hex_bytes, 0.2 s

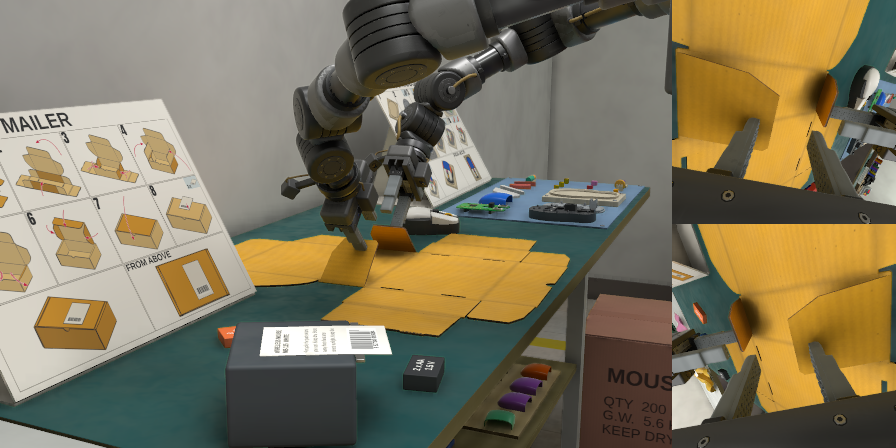R 98 298 1498, -30 71 -64, 30 71 64, 50. L 45 298 1385, 30 71 64, 30 -71 64, 50. Base. Camera 379, 0 20 98, 100 1 0

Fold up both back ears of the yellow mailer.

7FF8298C88008008008B48047D58D38008008008C0800800800
